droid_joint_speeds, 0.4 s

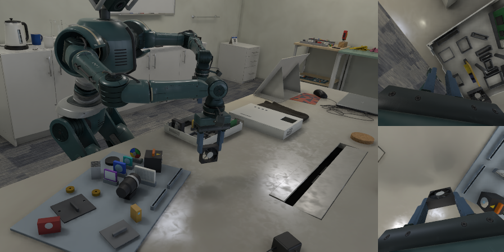R joints 77 39 -74 70 -102 94 81, 569 -273 114, 1 0 -100, -77 -63 -1, 59. L joints 89 54 -96 116 86 -84 83, 403 212 109, 0 0 -100, 35 -94 0, 22. Torso joints 332. Base. Camera 738 -1168 578, -24 89 -40, 95 29 7

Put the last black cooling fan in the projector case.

[0.01, -0.46, -0.07, 0.12, -0.03, 0.04, 0.11, 0.49, 0.00, 0.00, 0.00, 0.00, 0.00, 0.00, 0.00, 0.80, 0.000, 0.000, 0.000, 0.000]
